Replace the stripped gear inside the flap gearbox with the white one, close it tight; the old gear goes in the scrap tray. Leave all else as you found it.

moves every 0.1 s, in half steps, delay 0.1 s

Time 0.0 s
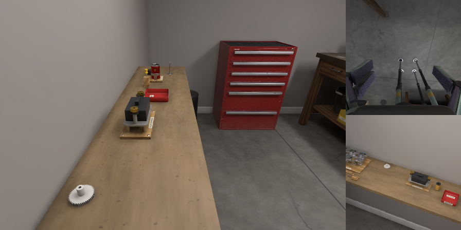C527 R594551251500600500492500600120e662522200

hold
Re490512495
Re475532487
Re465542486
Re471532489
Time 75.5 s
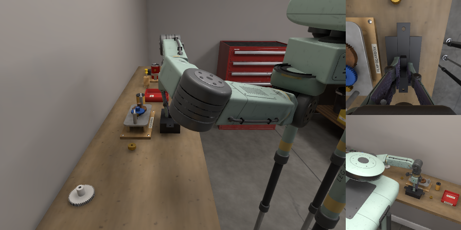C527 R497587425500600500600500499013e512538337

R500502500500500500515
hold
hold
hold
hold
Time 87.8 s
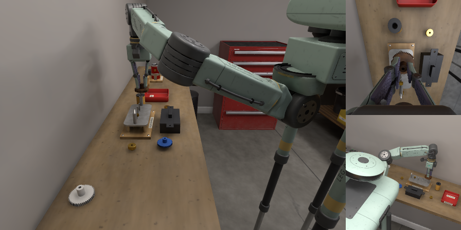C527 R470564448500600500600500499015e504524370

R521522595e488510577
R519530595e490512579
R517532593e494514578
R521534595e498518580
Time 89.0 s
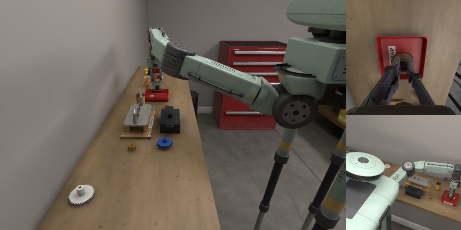C527 R480585497500600500600500500015e504535411

hold
R500520498
R500540500
R500538500
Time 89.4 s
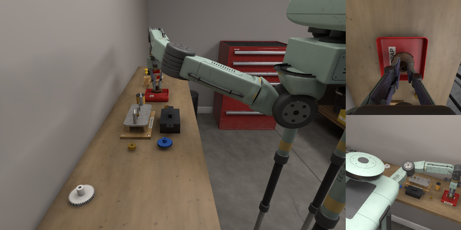C527 R480586497500600500600500499015e503536410

R500522500
R500514500
R500514500
hold
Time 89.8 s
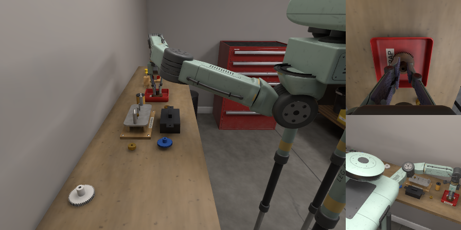C527 R480593497500600500600500499015e502539410

hold
R500502498500500500515
hold
hold
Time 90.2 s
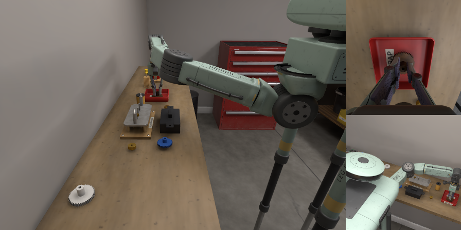C527 R480593497500600500600500499015e502540410

R498504500
hold
hold
hold
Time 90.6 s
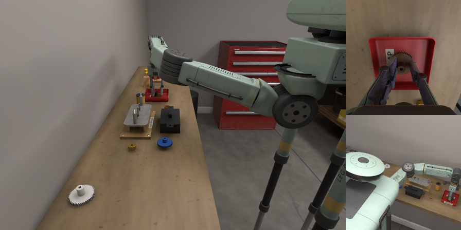C527 R480594497500600500600500500030e502540410

hold
hold
R500470500e506480504
R500442494e508468502
R494432468e503466476
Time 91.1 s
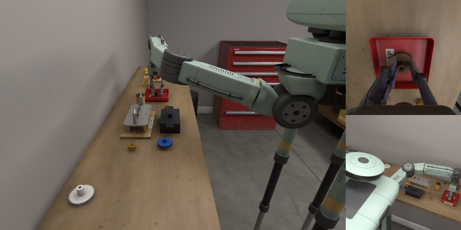C527 R480592497500600500600500500030e502538410

R487438439e495466446
R480448415e492470424
R479458405e493474412
R477464399e495480410
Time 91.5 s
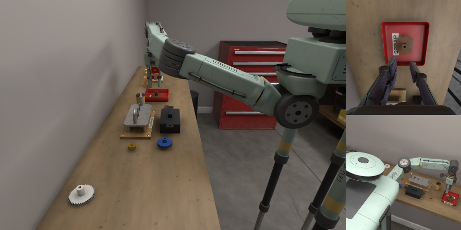C527 R477578485500600500600500500030e502531399

R477466401e501482414
R477470397e505486414
R476474395e509488413
R477480397e510496419
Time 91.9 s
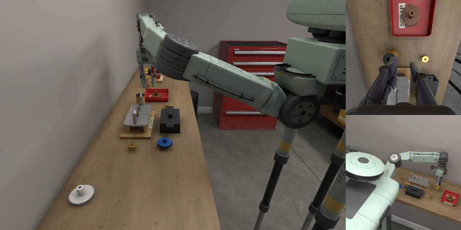C527 R472570463499600501600501500030e502527379

R477486397e514498419
R474494393e518500419
R474498395e520504423
R476502395e522508425
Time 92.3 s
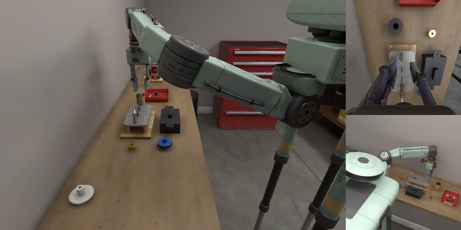C527 R467567440500600501600500499030e505526360

R476502393e526508427
R476500393e529508432
R476500395e529510438
R477504399e529510442
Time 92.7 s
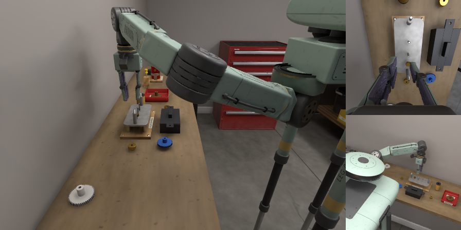C527 R462567416500600500600500500030e511528344

R474508393e531512444
R477514397e529516448
R477520397e529520450
R477522397e530520454
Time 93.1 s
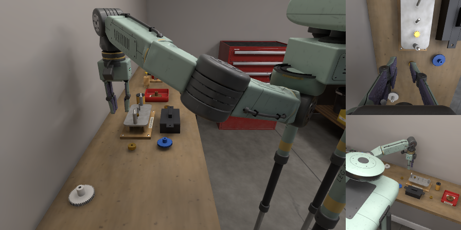C527 R457569394500600500600500499030e518531331

R477524397e528522458
R477524397e528518462
R477524397e524516469
R477524397e521518473
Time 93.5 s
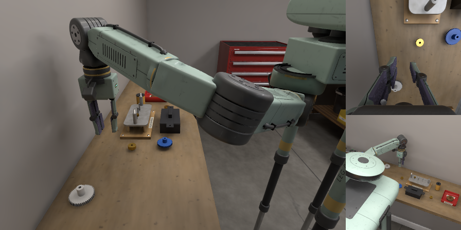C527 R452574371500600500600500499030e524536322

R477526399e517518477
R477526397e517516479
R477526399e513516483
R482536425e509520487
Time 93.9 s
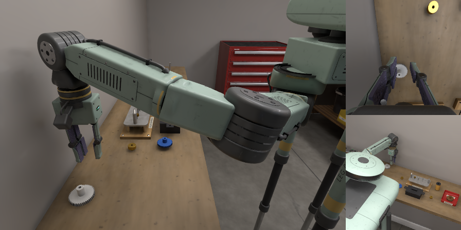C527 R447580348501600500600499499030e528540317

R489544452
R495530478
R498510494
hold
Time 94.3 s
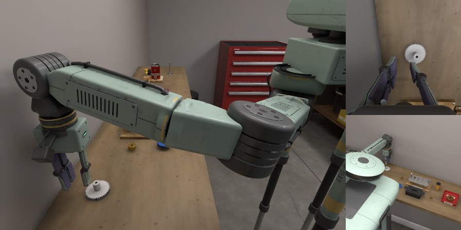C527 R444587336500600500600500499030e530544314

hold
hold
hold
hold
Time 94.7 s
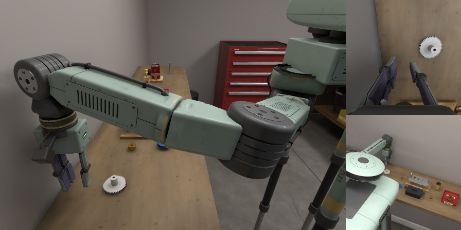C527 R444587336500600500600500499030e530544314

R521498511
R543498520
R557500525e542498470
R562500529e543496472
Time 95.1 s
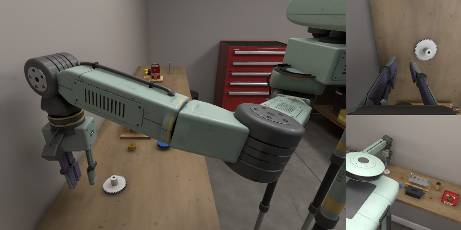C527 R448587338500600500600500500030e533544312

R557500527e537500476
R545500520e529500482
R525500511
hold
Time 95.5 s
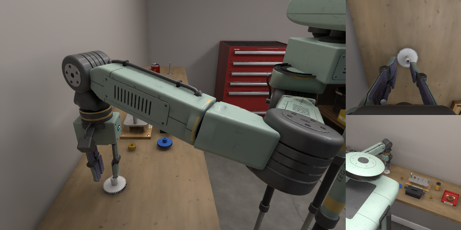C527 R460587344499600500600501500030e541544307

hold
R500500500
R500502500
R502514502
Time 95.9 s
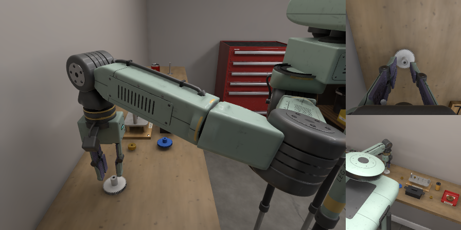C527 R461587344500600500600500500030e541544306

R504526502
R504532502
R502530500
R500520500
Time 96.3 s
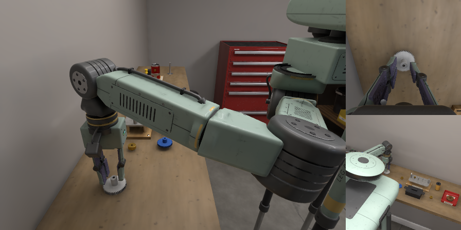C527 R462593345500600500600500499030e542547305

hold
hold
R500500500500500500478
hold
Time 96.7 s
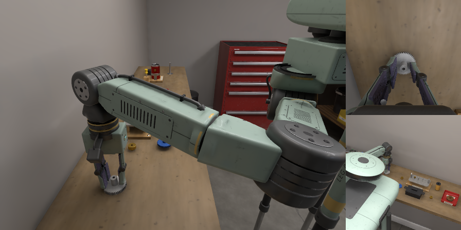C527 R462594345500600500600500500030e542548305

hold
hold
hold
hold
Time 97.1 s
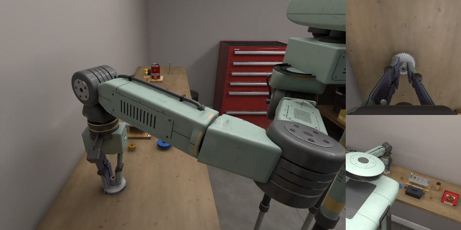C527 R462595345500600500600500500015e542548305

hold
hold
hold
hold
